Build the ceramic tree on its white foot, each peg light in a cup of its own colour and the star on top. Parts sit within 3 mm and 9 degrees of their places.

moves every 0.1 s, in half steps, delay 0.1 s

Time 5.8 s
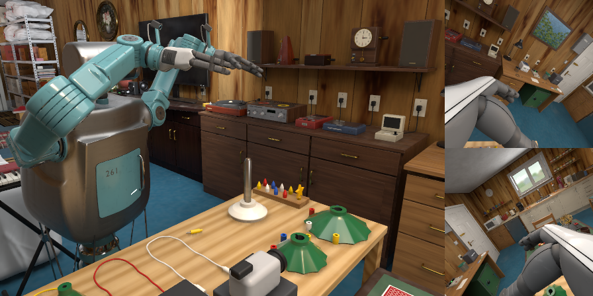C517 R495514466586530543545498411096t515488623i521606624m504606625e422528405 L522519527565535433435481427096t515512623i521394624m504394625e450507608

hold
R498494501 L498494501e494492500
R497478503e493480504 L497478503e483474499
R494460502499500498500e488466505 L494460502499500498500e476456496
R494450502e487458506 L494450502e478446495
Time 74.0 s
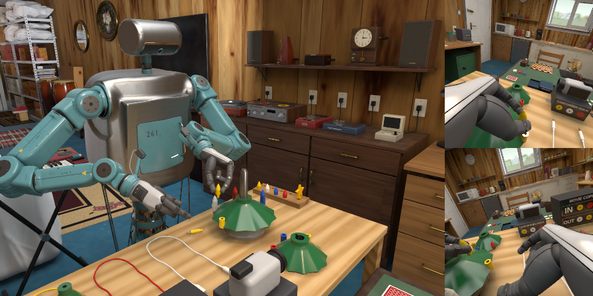C517 R470606449575557533540500409044t515506625i515587626m506544574e351585459 L496598459492564424400500510002t515465624i516440625m507455562e510594555

L507542480500486500500e479502486
L502534493
L502518499
hold
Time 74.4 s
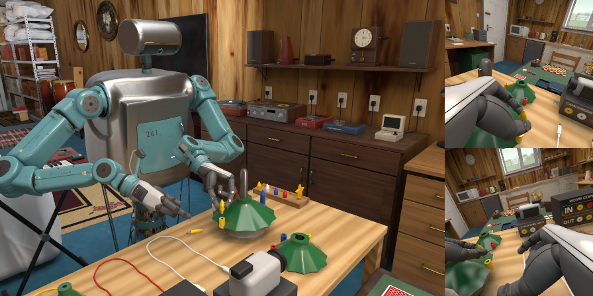C517 R470606449575557533541500409044t515506625i515587626m506544574e351585459 L497606454502564423400500498002t515465624i516440625m507455562e504595552

hold
hold
L497500500500500497500
L497502500502500493500e504492492
L496504498503500490500e509486488
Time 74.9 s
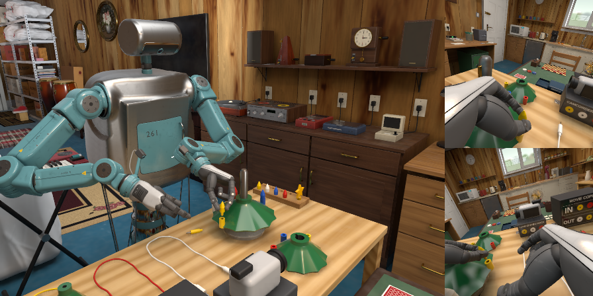C517 R470606449575557533541500409044t515506625i515587626m506544574e351585459 L497607454502564423400501498002t515465624i516440625m507455562e504595552

L496506498503500488500
L497506500503500490500e506486491
L497506500501500494500
L500508500e508492497
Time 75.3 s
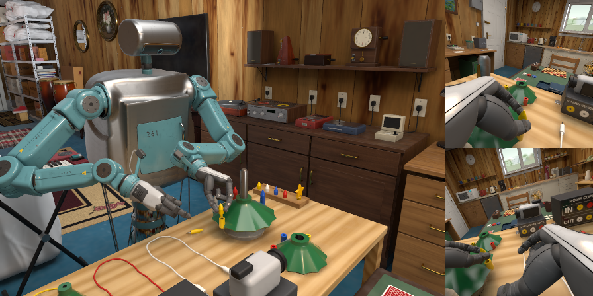C517 R470606449575557533541500409044t515506625i515587626m506544574e351585459 L497608453507565425400508498002t515465624i516440625m507455562e505593550

L500512500
L503510500
L500510500
L500510500
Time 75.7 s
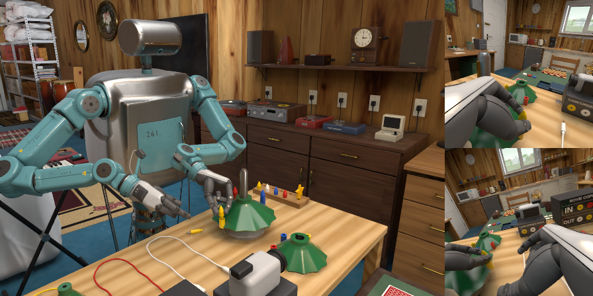C517 R470606449575557533541500409044t515506625i515587626m506544574e351585459 L497610453508565425400509498002t515465624i516440625m507455562e506592550

L500510500
hold
L500502500
hold
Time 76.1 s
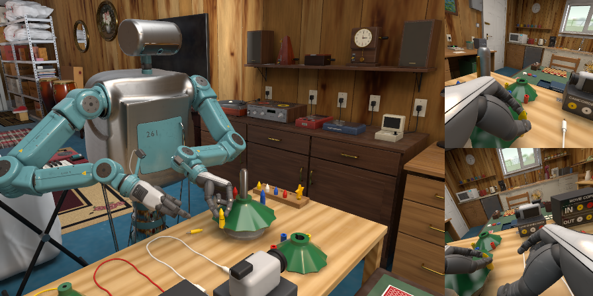C517 R470606449575557533541500409044t515506625i515587626m506544574e351585459 L497612453508565425400509498002t515465624i516440625m507455562e506593550

hold
Lt501494498i501506498
Lt500499500i500501500
Lt500501500i500499500
Lt500502500i500498500
Lt500502500i500498500
Lt500502500i500497500
Lt500503500m500500501
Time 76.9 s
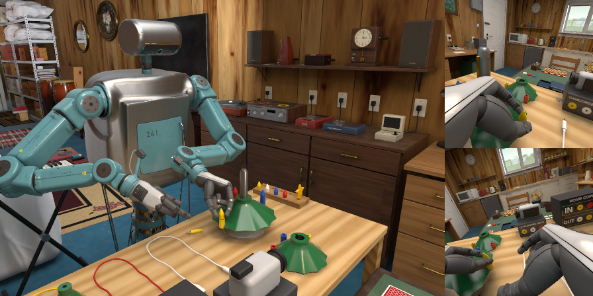C517 R470606449575557533541500409044t515506625i515587626m506544574e351585459 L497612453508565425400509498006t515467624i516438625m507455562e506593550

Lt500504500m500501505
Lm500501506
Lt500503500i499499500m500500506
R508498497 L499496506m500500504
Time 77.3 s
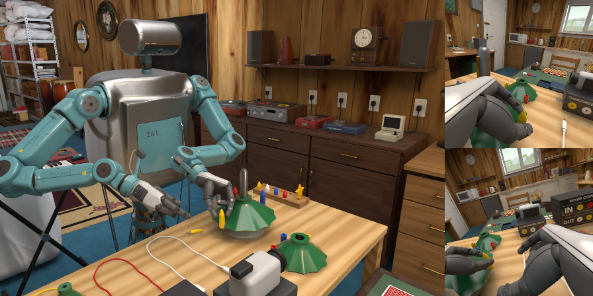C517 R470606449575557533541500409044t515506625i515587626m506544574e351585459 L497612453508565425400509498010t515471624i516435625m507456566e506593550

R522498489501502502500 L499488516
R540496477500504503500 L498474527m499500502
R559494462498508501500 L495460539500502500500m499500502
R575494456498510501500 L491448552498506501500m500500502e533494523
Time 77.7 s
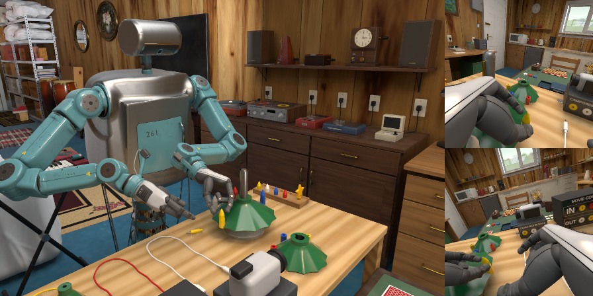C517 R475606446575558532539500408044t515506625i515587626m506544574e357588457 L496609457508565425400509498012t515473624i515434625m507457570e507593552

R587496456500510503500 L490438563498512504500m500500502e543492530
R595498460500510503500 L507448572496516505500m500500502e553494553
R599502465498510504500 L537474582496520505500m500500502e568498589
R601506471498512504500 L560498585496520505500e575496619
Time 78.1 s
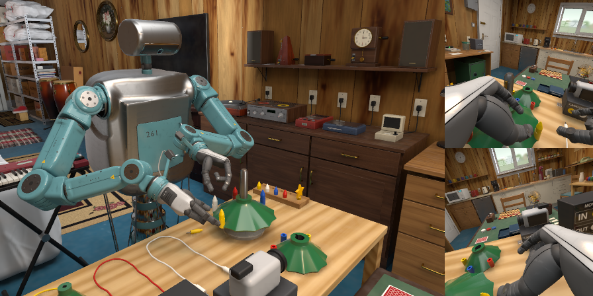C517 R493605437576559527533501406044t515506625i515587626m506544574e377594455 L495598470500564423400507506012t515473624i515434625m506457573e516592559

R603512477498512504500 L568512584496518505500e570488635
R604518484500512503500 L570518580496518505500e560474642
R603520490498510501500 L572522578496518505500e550462648
R598522496498510501500 L574522577496516505500e537448648
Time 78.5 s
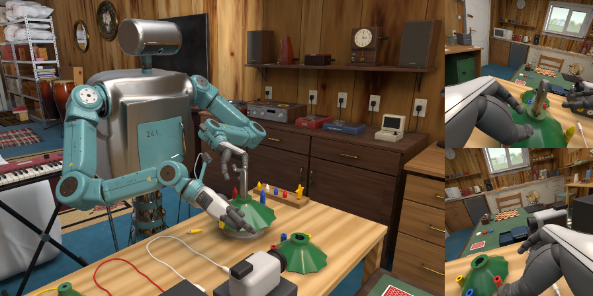C517 R512607432576561521527501404044t515506625i515587626m506544574e402596457 L507598485488562422402504518012t515473624i515434625m506457574e531589587

R587522499498510501500 L574522577496516505500e520436643
R568518501498508501500 L568522574498516504500e510432628
R546514501498506501500 L564520567497514502500e501434604
R524510499 L551516551497512502500
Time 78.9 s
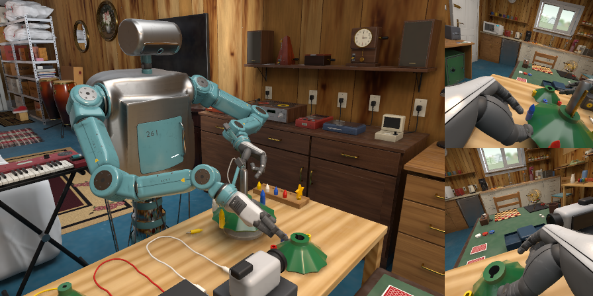C517 R534611431576563516520500402044t515506625i515587626m506544574e421593463 L524604504475559423405501531012t515473624i515434625m506457574e536577617

L534510535498508501500
R502500499500502500500 L517506520498504501500
L508502507
hold
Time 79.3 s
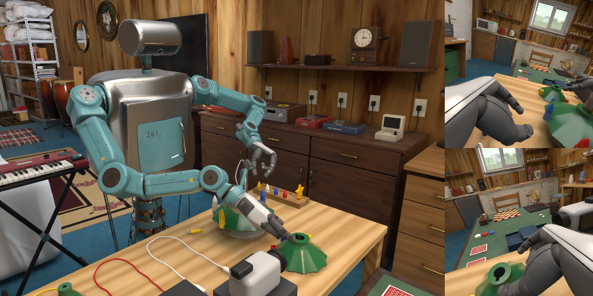C517 R537613431576563514518500402044t515506625i515587626m506544574e425592465 L531606512470558424407500537012t515473624i515434625m506457574e535568629

L500500500
hold
R506508501 L500500500
R518518504
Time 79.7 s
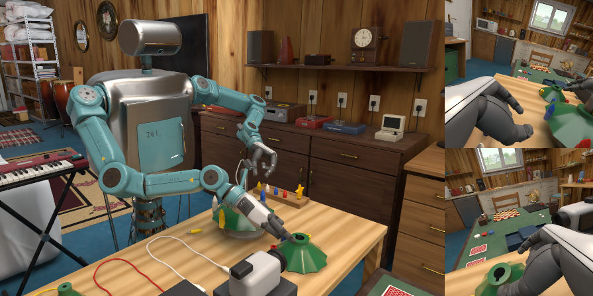C517 R537613431576563514518500402044t515506625i515587626m506544574e425592465 L532606513470557424407500537012t515473624i515434625m506457574e535568629

R529526505
R536528508
R532526506
R525520503
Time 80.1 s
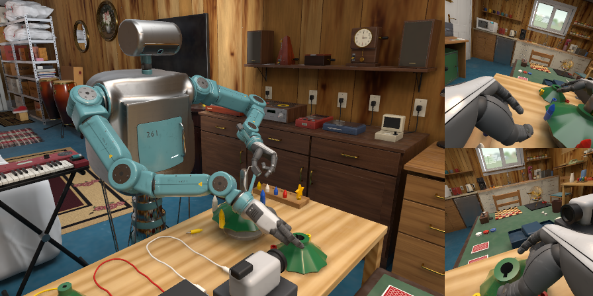C517 R544618432576563514518500402044t515506625i515587626m506544574e431590468 L532606513470557424407500537012t515473624i515434625m506457574e535568629

R515512504
R507506502
hold
hold
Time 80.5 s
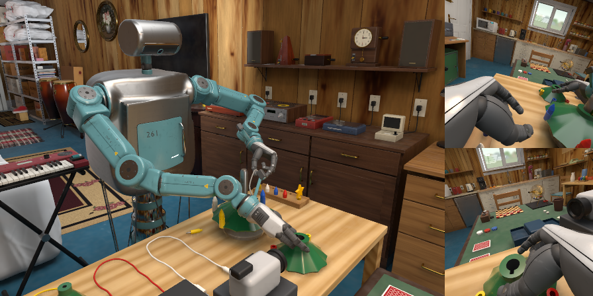C517 R546621433576563514518500402042t515507625i515586626m506544574e435588471 L532606512470557424407500537012t515473624i515434625m506457574e535568629

hold
Rt500503500i500497500
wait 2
Rt500502500i500497500
Rt500502500i500496500
hold
Rt500502500i500496500
Rt500503500i500495500
Ri500495500
Rt500503500i500494500
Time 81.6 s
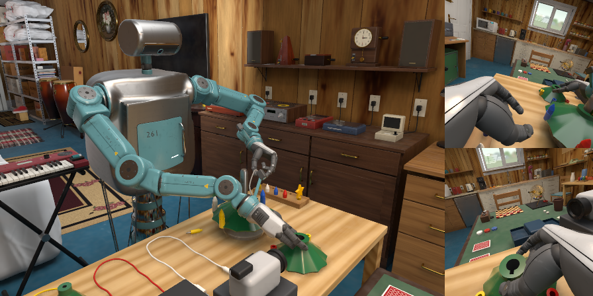C517 R546621433576563514518500402034t515512625i515578626m506544574e435588471 L532606513470557424407500537012t515473624i515434625m506457574e535568629

Rt500503500i500499500
Rt500504500
Rt500504499i500493499
Rt501514498i502482496m500500498
Rt501524495i503472492m500500497
Rt502528494i504470491m500500497
Rt502530493m500500497
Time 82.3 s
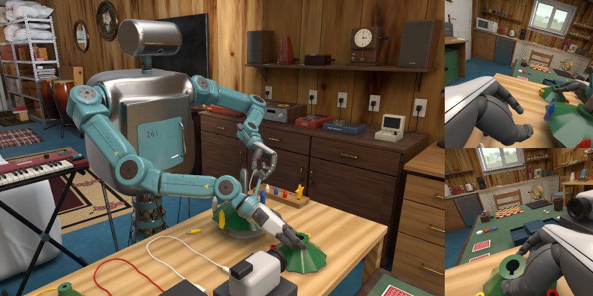C517 R546621432576563514518500402028t515515624i515573625m506544572e435588471 L532606512470557424407500537012t515473624i515434625m506457574e535568629

Rm500500497
Rm500500497
Rm500500497
hold
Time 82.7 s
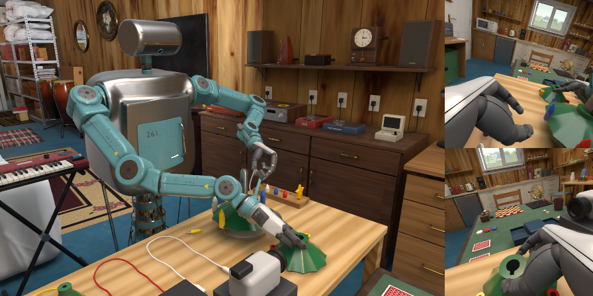C517 R546621433576563514518500402028t515516624i517573625m506544569e435588471 L532606512470557424407500537012t515473624i515434625m506457574e535568629

R500490500i502471491m500500497
R500478500
R498460501500498500500t503529493m500500497
R498440504500494500500t503526494i504474492m500501498
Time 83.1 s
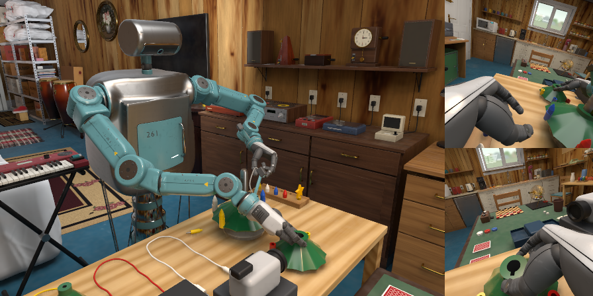C517 R546619433576563514518500402028t515516624i514573625m506544565e435588470 L532606512470557424407500537012t515473624i515434625m506457574e535568629

R496420508500488500500t503529493i505471491e486482468
R495406514500482500500m500501499e485474461
R493402518500478500500e487470460
R493400518500476500500e491466464
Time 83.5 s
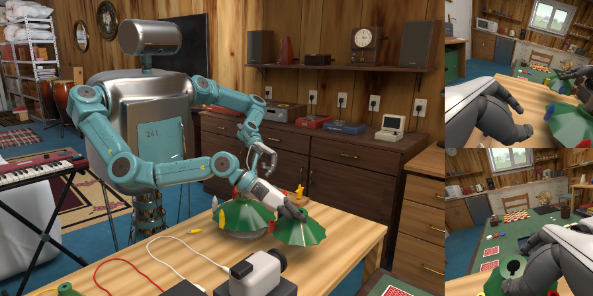C517 R545601435574563522528500404028t515516624i515573625m506545563e432584465 L532606512470557424407500537012t515473624i515434625m506457574e535568629

R487402522500478500500e490466467
R478404527500480500500
R465414534500482500500
R453424543502486499500
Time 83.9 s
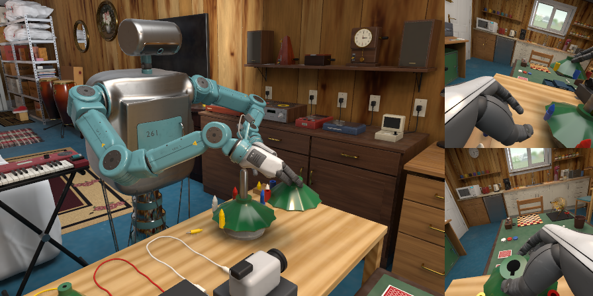C517 R542583440570564532541500409028t515516624i515573625m506545563e430578457 L532606512470557424407500537012t515473624i515434625m506457574e535568629

R440442550502492499500
R430456553500496500500
R426468558e460514483
R424476562e462516486
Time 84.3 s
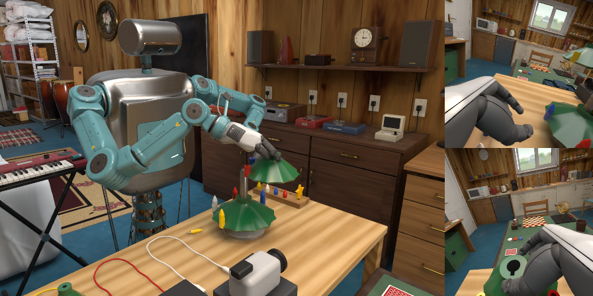C517 R530569451568563536547500412028t515516624i515573625m506545563e423579453 L532606512470557424407500537012t515473624i515434625m506457574e535568629

R432490562e466520495
R444506558e472524503
R461516545e479522506
R478522527e485520506
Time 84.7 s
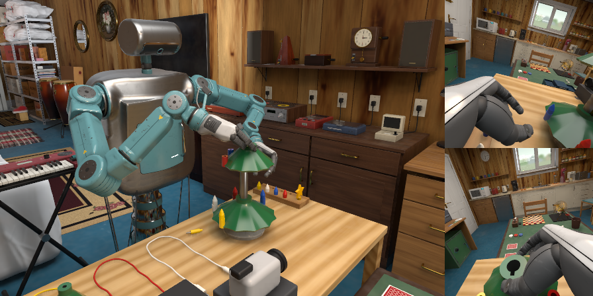C517 R515567465568563536547499412028t515516624i515573625m506545563e416583452 L532606513470557424407500537012t515473624i515434625m506457574e535568629

R491518512e491512504
Re496504501
hold
hold
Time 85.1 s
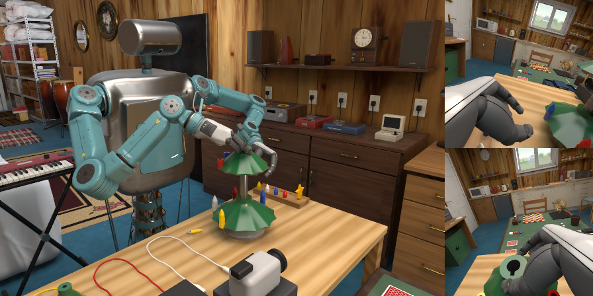C517 R513570467568563537547500412028t515516624i515573625m506545563e414586453 L532606512470557424407500537012t515473624i515434625m506457574e535568629

R502508499
R504516499
R503522500
R501524502
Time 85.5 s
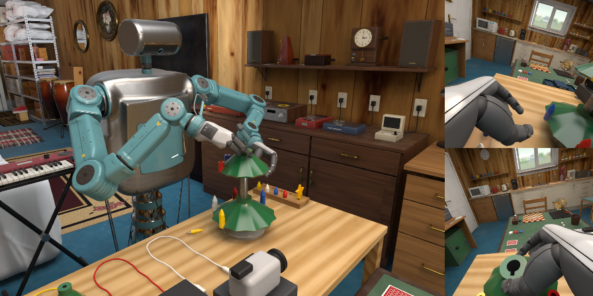C517 R513572467568563537547500412028t515516624i515573625m506545563e413587453 L532606512470557424407500537012t515473624i515434625m506457574e535568629

R500526500
R500526500
R500534500
R500544500
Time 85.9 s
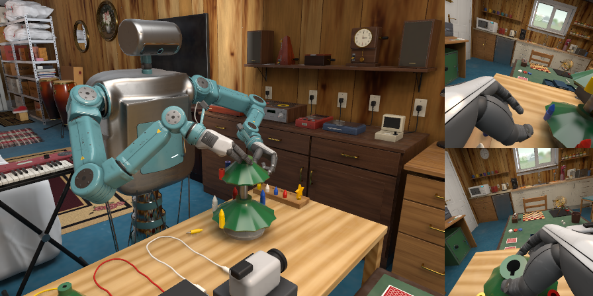C517 R513578467568563537547500412028t515516624i515573625m506545563e411590455 L532606512470557424407500537012t515473624i515434625m506457574e535568629

R499552498500502500500
R498554501e476520511
R498546501
R500532500
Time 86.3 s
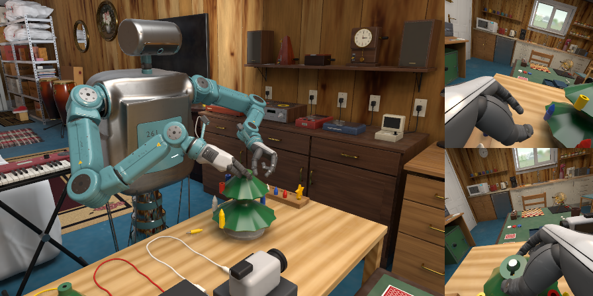C517 R513588467568563536547500412028t515516624i515573625m506545563e406594457 L532606512470557424407500537012t515473624i515434625m506457574e535568629

R500522500
R500514500
hold
R498502501
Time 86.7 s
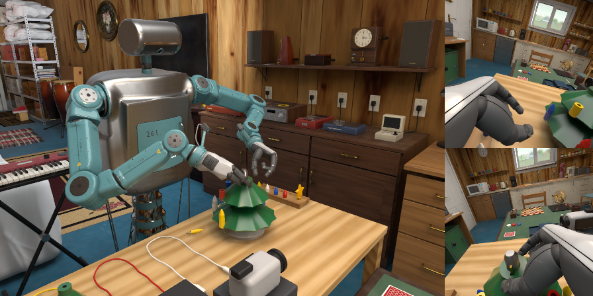C517 R514594467569563536547500412028t515516624i515573625m506545563e404596459 L532606512470557424407500537012t515473624i515434625m506457574e535568629

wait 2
R500502500t502522495i503478494
Rt501508499i501492499
Rt500499500i500501500
Rt500499500
Rt500499500i500502500
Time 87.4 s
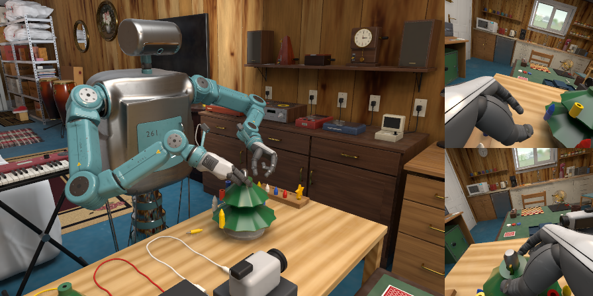C517 R513594467569563536547500412031t516514624i515575625m506545563e404597459 L532606513470557424407500537012t515473624i515434625m506457574e535568629

Rt500498500i500502500
Rt500495500i500506500m500499502
Rt500492500i500511500m500499505
Rt500495500i500508500m500498507
Rt500499500m500499507
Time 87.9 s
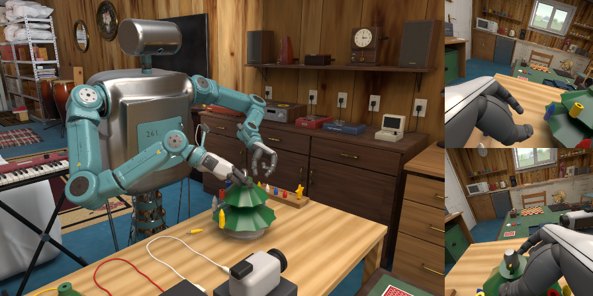C517 R513594467568563536547500412038t516509624i515581626m506544565e404597459 L532606512470557424407500537012t515473624i515434625m506457574e535568629

R499498498m500500506
R491492494
R480482490
R468470484m500500501
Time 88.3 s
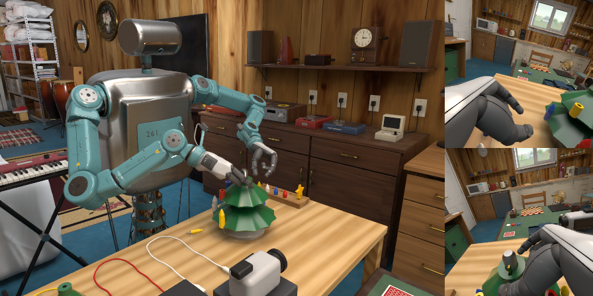C517 R512593467568563536547500412041t516508624i515585625m506543573e403596458 L532606513470557424407500537012t515473624i515434625m506457574e535568629

R461464479m500500501
R467470480
R476478485500498500500
R488488494
